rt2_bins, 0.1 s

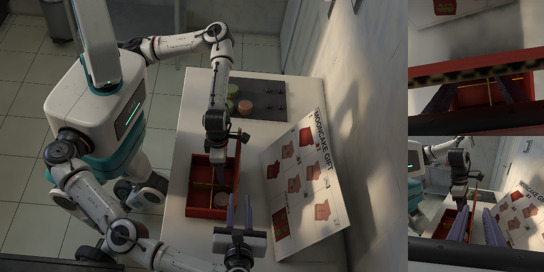R 554 -180 275, -25 93 -26, 97 26 0, 30. L 459 9 92, 16 3 -99, 26 -97 1, 78. Base. Camera 613 -734 1256, -18 58 -79, 94 34 4

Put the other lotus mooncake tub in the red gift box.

0 128 128 128 128 128 128 195 121 146 128 127 129 129 100 128 128 128
